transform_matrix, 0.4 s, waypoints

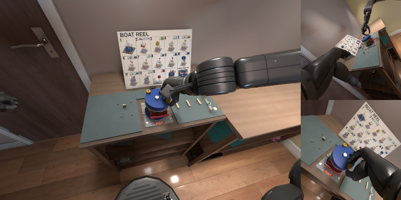R 417 -165 130, 5 1 -100, 98 17 5, 26, tips 15 27 124, 24 67 125, 6 67 125, -10 39 65, -22 39 60. L 388 345 187, 21 -45 -86, -37 78 -50, 96, tips 15 12 123, 21 -106 124, 4 -106 125, -13 -107 122, -28 -104 102. Base. Head -13 40. Camera 156 -18 460, 63 -17 -76, -22 -97 4
right matrix: -0.166 0.985 0.048 0.417 0.986 0.166 0.010 -0.165 0.002 0.049 -0.999 0.130; gripper: 0.026; thumb: 0.015 0.027 0.124; index: 0.024 0.067 0.125; middle: 0.006 0.067 0.125; ring: -0.010 0.039 0.065; little: -0.022 0.039 0.060
left matrix: -0.906 -0.366 0.214 0.388 -0.424 0.784 -0.455 0.345 -0.001 -0.502 -0.865 0.187; gripper: 0.096; thumb: 0.015 0.012 0.123; index: 0.021 -0.106 0.124; middle: 0.004 -0.106 0.125; ring: -0.013 -0.107 0.122; little: -0.028 -0.104 0.102
base: 0.000 0.000 0.000
head: -0.227 0.697

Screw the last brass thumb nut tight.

right matrix: -0.750 0.659 0.048 0.418 0.661 0.751 0.012 -0.166 -0.028 0.040 -0.999 0.131; thumb: 0.015 0.026 0.124; ring: -0.010 0.040 0.065; little: -0.021 0.039 0.060
left matrix: -0.906 -0.366 0.214 0.388 -0.424 0.784 -0.454 0.345 -0.002 -0.502 -0.865 0.187
head: -0.230 0.697
